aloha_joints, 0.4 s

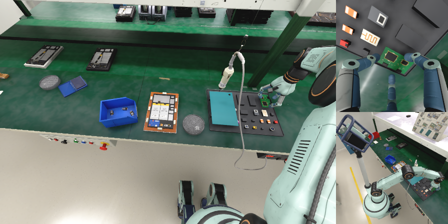R joints 27 44 65 6 61 -29, 542 -284 46, 0 0 -100, 100 -1 0, 63, tips 0 -39 147, 34 20 147, -35 20 147. Torso joints 160. Base. Head 5 58. Camera 50 216 636, 53 5 -85, 9 -100 0
[0.471, 0.771, 1.141, 0.102, 1.056, -0.508, 0.44, 0.000, -0.039, 0.147, 0.034, 0.020, 0.147, -0.035, 0.020, 0.147, 0.160, 0.000, 0.000, 0.000, 0.086, 1.012]

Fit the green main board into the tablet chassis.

[0.470, 0.787, 1.153, 0.109, 1.022, -0.522, 0.41, 0.000, -0.038, 0.148, 0.033, 0.019, 0.146, -0.032, 0.019, 0.147, 0.160, 0.000, 0.000, 0.000, 0.086, 1.012]
